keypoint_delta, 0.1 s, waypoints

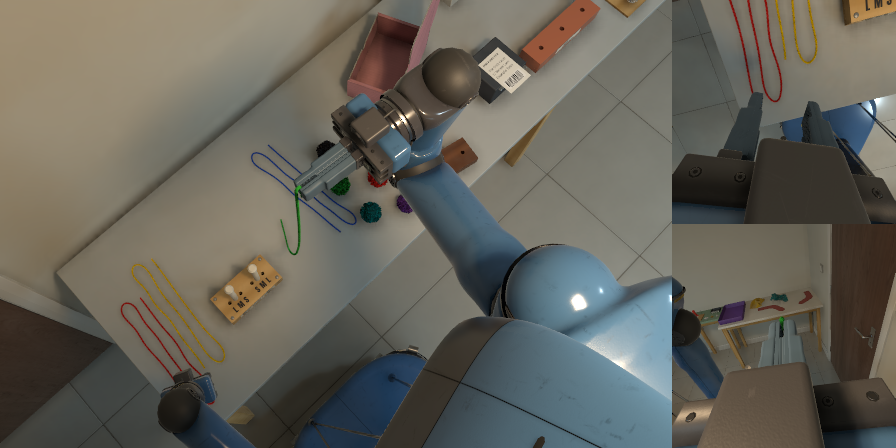R -35 737 281, -79 7 -61, -61 -1 79, 2. L -293 1398 92, -9 96 26, 94 0 34, 42. Base. Camera 2366, 0 95 30, 100 0 0

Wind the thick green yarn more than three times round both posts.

R421421509497497503503497495 L500499501499501499500501497 B500500500
